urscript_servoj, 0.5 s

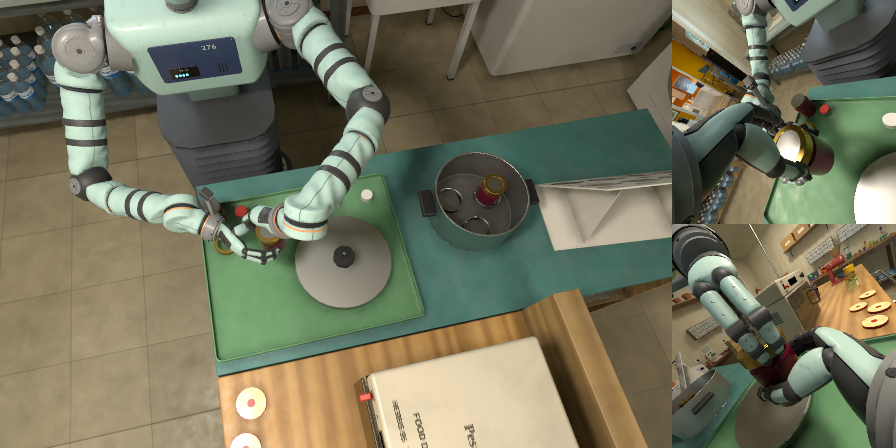R joints 47 24 -40 99 52 -34 95, 522 98 160, -8 98 -20, 100 8 0, 50, tips 13 7 105, 17 69 105, 3 70 105. L joints 91 44 -63 67 162 -113 -41, 520 97 205, 0 0 -100, 56 83 0, 52, tips 13 -6 105, 18 -70 105, 3 -70 106. Torso joints 252. Base. Camera 896 135 1085, -38 11 -92, 20 98 3
servoj([0.8238, 0.4123, -0.7059, 1.7307, 0.9019, -0.5861, 1.6551]) # right
rq_move(96) # right
set_thumb([0.013, 0.007, 0.105]) # right
set_index([0.017, 0.069, 0.105]) # right
set_middle([0.003, 0.070, 0.105]) # right
servoj([1.5814, 0.7660, -1.1004, 1.1746, 2.8235, -1.9676, -0.7238]) # left
rq_move(92) # left
set_thumb([0.013, -0.006, 0.105]) # left
set_index([0.018, -0.070, 0.105]) # left
set_middle([0.003, -0.070, 0.106]) # left
set_torso([0.252])
set_base([0.000, 0.000, 0.0000])

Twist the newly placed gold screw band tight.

servoj([0.8242, 0.4134, -0.7061, 1.7320, 0.9029, -0.5866, 1.6553]) # right
rq_move(144) # right
set_thumb([0.015, 0.041, 0.097]) # right
set_index([0.017, 0.046, 0.100]) # right
set_middle([0.003, 0.056, 0.102]) # right
servoj([1.5827, 0.7658, -1.1008, 1.1736, 2.8245, -1.9701, -0.7232]) # left
rq_move(68) # left
set_thumb([0.014, -0.002, 0.105]) # left
set_index([0.018, -0.075, 0.105]) # left
set_middle([0.003, -0.074, 0.106]) # left
set_base([0.000, 0.000, 0.0003])
